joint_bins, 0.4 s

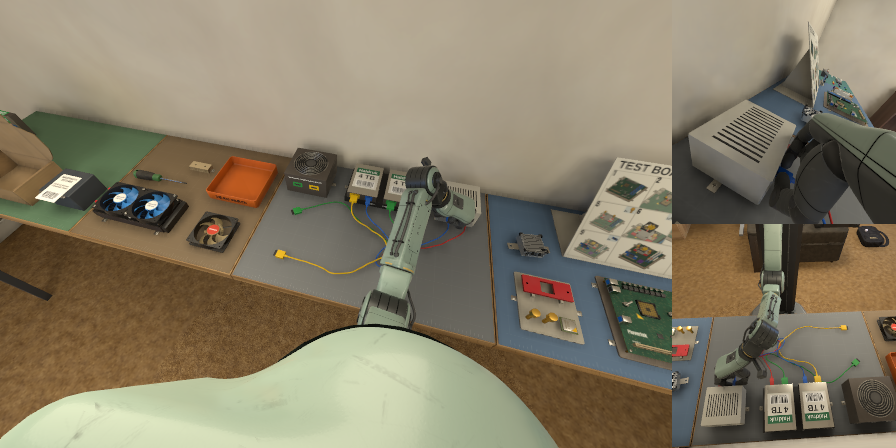R joints -2 29 85 -37 -92 78, 736 -96 40, 26 0 -97, 18 -98 4, 2, tips 24 40 129, 24 69 132, 8 54 76, -13 52 68. Torso joints 572. Base. Head 23 54. Camera 96 28 743, 55 23 -80, 39 -92 0

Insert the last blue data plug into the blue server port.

129 126 132 130 129 122 0 127 126 130 128 130 129 128 128 128 128 128 128 128 128 128 128 128 128
